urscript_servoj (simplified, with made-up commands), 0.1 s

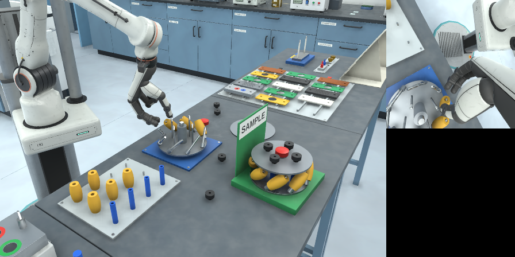R joints -36 11 104 -16 85 140, 461 324 95, 26 48 -84, -64 -56 -52, 38, tips 21 36 177, 33 96 178, 9 96 178, -14 57 93, -31 55 84. Torso joints 464. Camera 1399 -117 616, -75 45 -48, 53 85 -2
servoj([-0.6224, 0.1972, 1.8130, -0.2862, 1.4850, 2.4509])
rq_move(183)
set_thumb([0.021, 0.036, 0.177])
set_index([0.033, 0.096, 0.178])
set_middle([0.009, 0.096, 0.178])
set_ring([-0.014, 0.057, 0.093])
set_little([-0.031, 0.055, 0.084])
set_torso([0.464])

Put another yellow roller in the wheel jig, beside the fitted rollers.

servoj([-0.5786, 0.2041, 1.7606, -0.3983, 1.5991, 2.3629])
set_little([-0.030, 0.056, 0.084])
